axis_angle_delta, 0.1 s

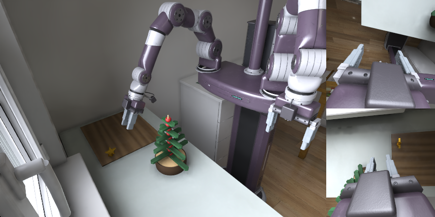R 569 -168 1006, 46 2 -89, 9 -100 3, 32. L 282 347 1116, 0 0 -100, 0 -100 0, 94. Base. Camera 842 544 1529, -47 -71 -52, -81 58 -6

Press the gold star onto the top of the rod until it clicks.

right position: 1.8 -3.0 -4.5; rotation: -0.06 0.79 -0.61 4.6
left position: 0.0 0.0 0.0; rotation: 0.42 0.90 0.03 0.1
base: 0.0 0.0 0.0
